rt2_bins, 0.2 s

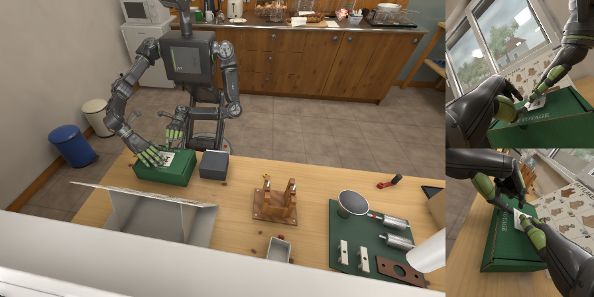R 621 -47 63, 0 11 -99, 40 91 10, 29, tips 55 104 74, 27 143 97, 4 153 100, -18 145 97, -40 123 85. L 585 42 116, 81 -1 -59, -57 -23 -79, 5, tips 15 -32 125, 16 -61 125, 7 -43 74, -10 -40 66, -22 -39 59. Base. Camera 1180 422 756, -69 -14 -71, -18 98 -2

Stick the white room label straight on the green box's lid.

0 128 128 128 128 128 128 177 128 128 128 128 128 128 128 128 127 128 128 128 128 128 128 128 128 128 128 128 128 241 128 128 128 128 128 128 128 128 128 128 128 128 128 128 128 128 128 128
